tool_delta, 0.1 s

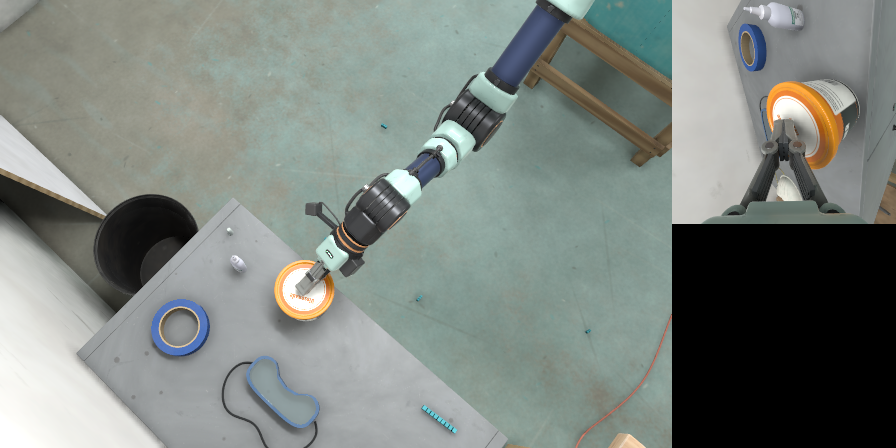R -59 1122 233, -60 65 -47, 51 76 40, 0. Base. Camera 1230, 0 95 30, 100 0 0

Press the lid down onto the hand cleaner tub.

R500515510498500500500 B500500500
